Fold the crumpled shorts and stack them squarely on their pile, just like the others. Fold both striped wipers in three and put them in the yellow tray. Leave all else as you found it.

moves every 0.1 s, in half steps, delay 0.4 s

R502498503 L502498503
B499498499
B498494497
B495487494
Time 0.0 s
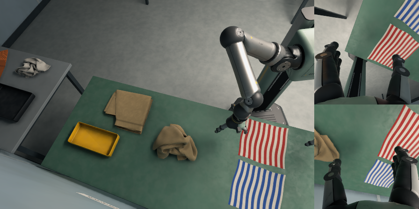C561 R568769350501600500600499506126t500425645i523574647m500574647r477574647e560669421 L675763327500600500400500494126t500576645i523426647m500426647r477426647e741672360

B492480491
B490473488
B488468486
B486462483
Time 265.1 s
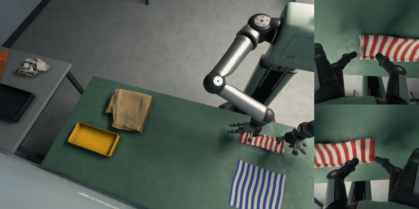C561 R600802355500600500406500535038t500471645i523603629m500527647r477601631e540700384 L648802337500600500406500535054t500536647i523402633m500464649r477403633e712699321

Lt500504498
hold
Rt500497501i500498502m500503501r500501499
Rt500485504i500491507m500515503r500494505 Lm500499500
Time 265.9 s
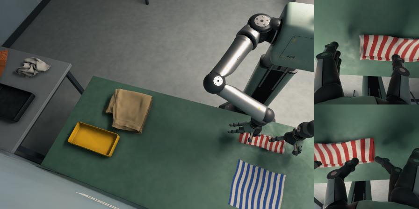C561 R600802355500600500406500535041t500470645i523602630m500529647r477601631e541700384 L648802337500600500406500535126t500575645i523425647m500427647r477425646e712699321

Rt500488496m500509497r500495501
Rt500494498m500505498r500499500
Rt500498499m500502499r500499500 Li500501500r500501500
Rt500503500i500495501m500497500r500496500 L499500503t500496500i500504500m500504500r500504500
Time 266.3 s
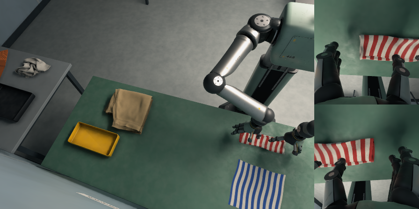C561 R600802355500600500406500535118t500432647i523578645m500567649r477577647e540700384 L648802337500600500406500535126t500575645i523425647m500426647r477425646e712699321

R503500501t500507500i500492500m500493500r500493500 Lt500493500i500507500m500507500r500507500
Rt500509500i500490500m500490500r500491500 L499502503t500490500i500510500m500510500r500510500
R504502502t500510499i500490499m500490499r500490499 L499502503t500490500i500510500m500510500r500510500
R504502502t500509500i500490500m500490500r500490500 L499502503t500491500i500510500m500510500r500510500
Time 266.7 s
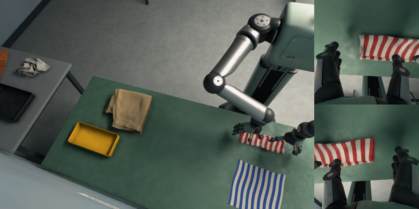C561 R600802355500600500406500535126t500425645i523574646m500573647r477574647e540700384 L648802337500600500406500535126t500575645i523426647m500426647r477426647e712699321

R503502501t500508500i500489500m500490500r500490500 L499502503t500493500i500510500m500511500r500510500
R503504501t500506500i500489500m500489500r500490500 L498504504t500494500i500510500m500511500r500511500
R503504501t500506500i500489500m500489500r500489500 L498504504t500494500i500510500m500511500r500511500
R503502501t500507500i500489500m500489500r500489500 L498502504t500493500i500510500m500511500r500511500
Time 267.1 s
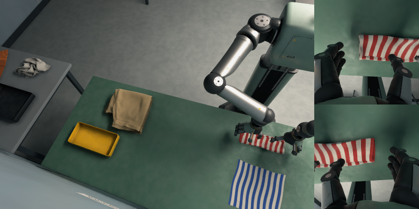C561 R601803355500600500406500534107t500436645i523561647m500561647r477562647e541700383 L648803338500600500406500535108t500564646i523438647m500438647r477438647e712700321

R503502501t500508499i500488500m500489500r500489500 L498502504t500492499i500510500m500511500r500511500
R503504501t500509499i500488500m500488500r500489500 L498502504t500492499i500511500m500511500r500511500
R504504500t500509500i500488500m500488500r500489500 L499504503t500491500i500511500m500512500r500512500
Rt500510500i500488500m500488500r500488500 L499504503t500491500i500511500m500512500r500512500
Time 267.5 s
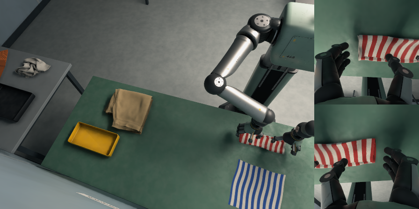C561 R601804355500600500406500535087t500443646i523548647m500548647r477549647e541701383 L647804338500600500406500535088t500557646i523450647m500451647r477451647e711701321

R504502502t500510500i500495500m500495500r500489500 L498502504t500490500i500511500m500506500r500510500
R504504502t500510500i500495500m500495500r500495500 L498502504t500490500i500506500m500505500r500505500
R503504501t500510500i500497500m500497500r500496500 L498502504t500490500i500505500m500504500r500504500
R503502501t500511500m500497500 L499504503t500489500
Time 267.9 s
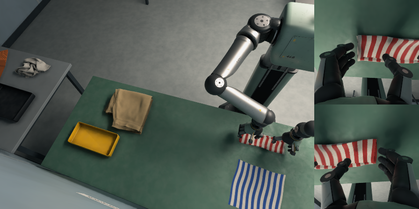C561 R602805354500600500406500535065t500452645i523534647m500534647r477536647e542701383 L647805338500600500406500535066t500548645i523463647m500465647r477465647e710701321

R504502500t500503499i500498499m500497499r500496499 L498504501t500499499i500502499m500501499
R504504500t500512497i500493498m500492498r500492498 L498502504t500492498i500506499m500505499r500505499
R503504501t500502500i500499500m500499500r500500499 L498502504t500497500i500501500m500501500r500500499
R503502501t500501500r500501500 L498502504t500495500r500499500
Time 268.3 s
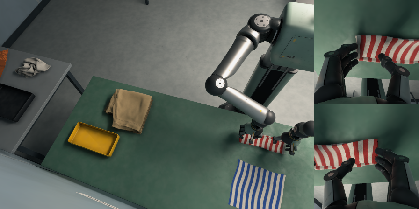C561 R603806354500600500406500535048t500463645i523528647m500528647r477528647e543702382 L646805339500600500406500535048t500537645i523471647m500471647r477472647e710702321

R503502501t500500501i500503501r500504501 L498502501t500496500i500501500m500501500r500501500
R503502501 L498502501t500498500i500499500m500499500r500499500
R503502501m500501500 L498504504r500499500
R503504501 L498504504
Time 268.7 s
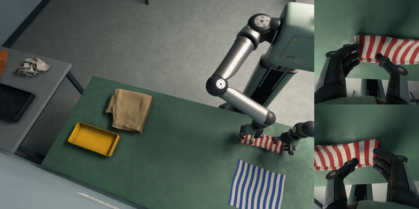C561 R603807354500600500406500535036t500471644i523524646m500524646r477524646e543703382 L646807339500600500406500535039t500531645i523475647m500474646r477475646e709703321

R503504501 L498502504
R503502501 L498502504
R504502500 L499502503
L499502503
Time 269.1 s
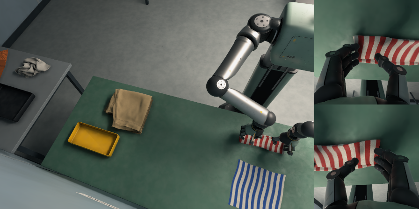C561 R604807354500600500406500534038t500471645i523526646m500526647r477527647e544703382 L645808339500600500406500535038t500529645i523474647m500474647r477474646e708703321

hold
R501500502 L499500503
hold
hold
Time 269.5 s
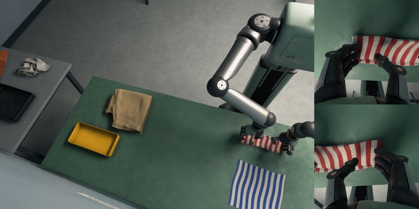C561 R604808353500600500406500535038t500471645i523527646m500527647r477527647e545704381 L644808339500600500406500535038t500529645i523474647m500473647r477473646e708704322

hold
R501502502 L500502500
R501506502 L500506500
R503512501 L500512500
R502514499 L498514501
R502516499 L498516501
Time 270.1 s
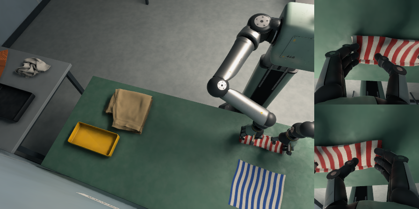C561 R604809353500600500406500535038t500471645i523527646m500527647r477527647e545704381 L644809339500600500406500535038t500529645i523474647m500473647r477473646e707704322

R499514498 L500516500
R500510500 L500512500
R503506501 L501506502i500499500
R501504502 L501506502
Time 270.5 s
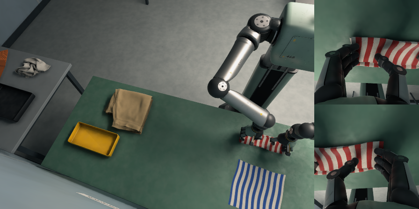C561 R605812353500600500406500535038t500471645i523527646m500527647r477527647e546705381 L644811339500600500406500535038t500529645i523474647m500473647r477473646e707706322

hold
L501506502
hold
Rt500501500i500499500m500499500r500499500 Lt500499500i500500501m500501500r500501500
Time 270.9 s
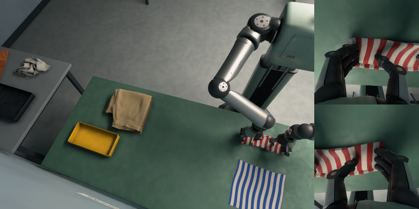C561 R605813353500600500406500535038t500471645i523527646m500527646r477527647e546707381 L644813339500600500406500535038t500529645i523474646m500473646r477473646e706707322

R503504501t500505500i500496500m500496500r500495500 L499506503t500495500i500504500m500504500r500504500
R504504500 L497506502
R506504499i500496500m500496500 L495506503m500504500r500504500
R507504500t500505500i500496500m500496500r500496500 L496506505t500496501i500503501m500504501r500504501
R507504500i500496500m500496500r500496500 L494506506t500496501i500503501m500504501
Rt500504500i500496500m500496500r500496500 Lt500495500i500503501m500504501r500504501
R505504501t500504500i500496500m500496500r500496500 L496506505t500494499i500504500m500505500r500505500
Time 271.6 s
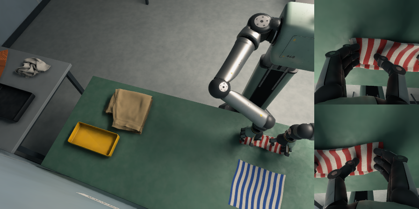C561 R605813352499600500406499535033t500474645i523524646m500524646r477524646e547707381 L643813339501600500406501535033t500526645i523476646m500476646r477476646e705707322

R507504500t500504500m500496500r500496500 L495506508t500494500i500504501m500505500r500505500
R507504500t500504501i500496501m500496501r500496501 L495506508t500494500i500504501m500505500r500505500
R505504501t500504501 L496506505t500495500i500504500m500505500r500505500
R505504501t500504500i500496500m500496500r500496500 L496506505t500494500i500505500m500505500r500505500
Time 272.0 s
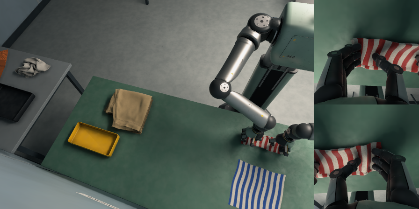C561 R606813352500600500406500534025t500478645i523520646m500520646r477520646e548707380 L642813339501600500406501535025t500522645i523479646m500479647r477479647e704707323

R505504501t500506500i500495500m500495500r500495500 L496506505t500494499i500505500m500505500r500505500
R505504501t500506500i500495500m500495500r500495500 L496506505t500494499m500505500r500505500
R505504501i500496500m500495500r500496500 L497506507t500494499i500504500m500505500r500505500
Rt500506499i500496500m500495500r500496500 Lt500494500i500504501m500505500r500504500
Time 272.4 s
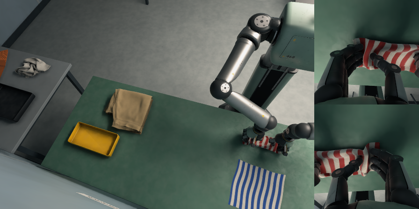C561 R607813351500600500406500534016t500482645i523517646m500516647r477516647e548707379 L641813339501600500406501535015t500517645i523484646m500484647r477485647e703707323

Rt500506499i500495500m500495500r500496500 Lm500505500r500505500
Rt500506499m500494499r500496500 Lt500499499i500504500m500500499r500505500
Rt500501499i500495500m500494499r500495500 Li500505500m500500499r500505500
Rt500501499i500495500m500499499r500495500 Li500505500r500505500
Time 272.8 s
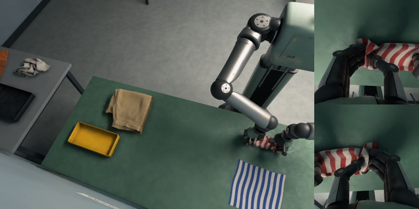C561 R608813351500600500406500535007t500487646i523512646m500512647r477511646e549707379 L640813340500600500406500535006t500512645i523489646m500488647r477490646e703707323

Ri500495500r500495500 Li500505500r500505500
Ri500494500r500494500 Li500505501r500505500
Rr500494500 Li500505500m500499500
Rt500512495i500495497m500494498r500495497 Lt500489496i500504498m500504499r500505498
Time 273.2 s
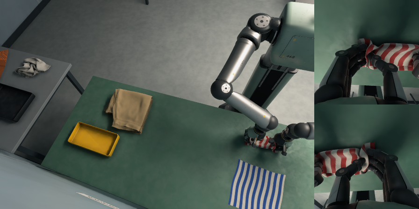C561 R608813351500600500406500535004t500488646i523508647m500510647r477508647e549707379 L640813340500600500406500535006t500512646i523493646m500489646r477494647e703707323

Rt500522489i500490495m500488496r500490495 Lt500479489i500509495m500510496r500510494
Rt500529483i500487492m500484493r500487492 Lt500472484i500512493m500514494r500514492
hold
L504504502r500508496
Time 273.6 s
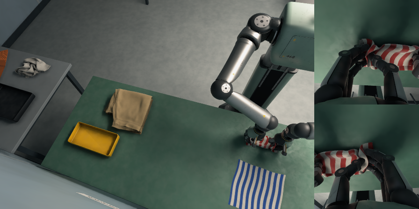C561 R608813351500600500406500535005t500487646i523503647m500509646r477504647e549707379 L640813340500600500406500535006t500513645i523498647m500489646r477498647e703707323

R499504503i500492496r500494497 Li500507496
Lr500502499
hold
hold
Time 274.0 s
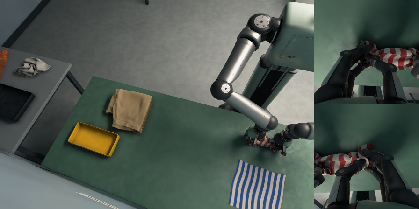C561 R608813351500600500406500535001t500490644i523498644m500509646r477496643e549707379 L640813340500600500406500535000t500507643i523503643m500490646r477508641e703708323

R499496503 L504496500
R498488501 L504488500
R497476499 L503478498
R498466501 L502468496m500516494
R497464502 L502462496
R496464500 L502462496
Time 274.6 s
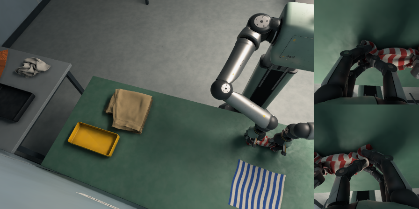C561 R608813351500600500406500535001t500491644i523497643m500510646r477495642e549707379 L640813340500600500406500535000t500507643i523504643m500489646r477511640e703707323

R497464499 L502464496
R497464499 L501464495
R496472500e499470494 L502472496
R497480499e500470493 L503482498
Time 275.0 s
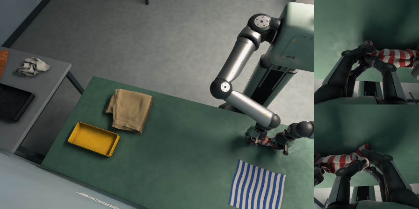C561 R608807351500600500406500534001t500491644i523496643m500510647r477495642e548704379 L640807339500600500406499535000t500505643i523509640m500488646r477511640e704704322

L503490501
R498496504
hold
hold
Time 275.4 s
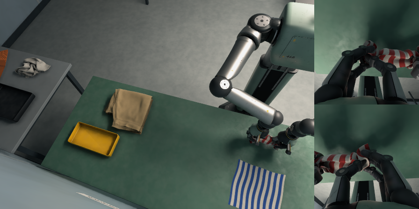C561 R608800350500600500406500535001t500491644i523496643m500510647r477495642e547699378 L639800338500600500406500535000t500505643i523509640m500488646r477511640e704700321

R494492490 L500492488
R491482477 L495482477
R487474463 L493474465e491470496
R482470455 L490470457e485452495
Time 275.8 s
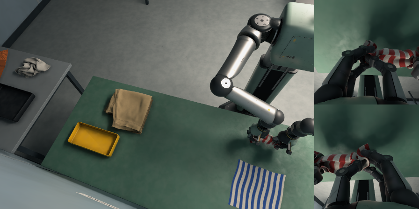C561 R608799350500600500406500534001t500491644i523496643m500510647r477495642e547697378 L639799338500600500406500535000t500505643i523509640m500488646r477511640e704699321

R479468447 L487468447e484452496
R479468443 L484468444
R479472438 L485472441
R478476436 L484476439
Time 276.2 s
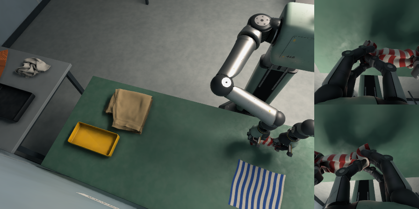C561 R606796345500600500406500534001t500491644i523496643m500510647r477495642e547694377 L638796334500600500406500535000t500505643i523509640m500488646r477511640e704696320

R477478435500498500500e528464481 L483480438500496500500
R475482436498494501500e531462479 L483482438499494498500
R476482433498492501500 L483484438497494499500
R477486435501494502500 L483486438498494501500
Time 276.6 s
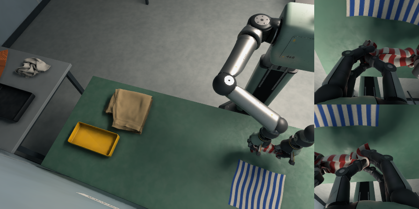C561 R602790333500600500406500534001t500491644i523496643m500510647r477495642e549690375 L634790322500600500406500535000t500505643i523509640m500488646r477511640e701688320

R476486433499494503500 L482486436500492500500
R477488435498494501500 L483488438499494498500
R478490441498494501500 L486490443497494499500
R479492450498496501500 L488492449
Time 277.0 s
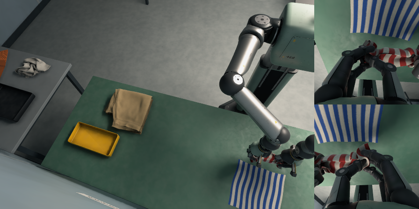C561 R598786318501600500405501531001t500491644i523496643m500510647r477495642e555684371 L630786308500600500405500532000t500505643i523509640m500488646r477511640e696686320

R483494461498496501500 L490496461500496500500
R487496471 L493496474
R492498486 L498498485497498499500
hold
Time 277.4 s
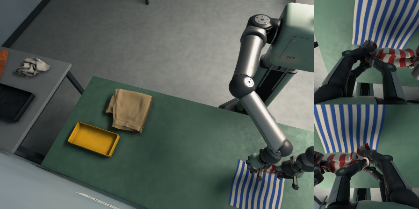C561 R593784304500600500404500527001t500491644i523496643m500510647r477495642e565683366 L625784295500600500404500527000t500505643i523509640m500488646r477511640e689685322

Rt500525485
L504496502500500500500
hold
hold
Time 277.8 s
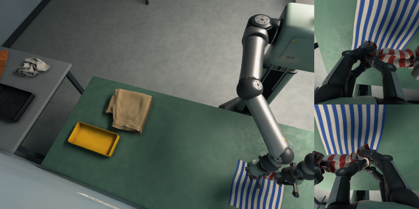C561 R591784297501600500403500525001t500491644i523496643m500510647r477495642e571684364 L623784289500600501403500525000t500505643i523509640m500488646r477511640e684686323

hold
B500498500
B501495500
B502490499
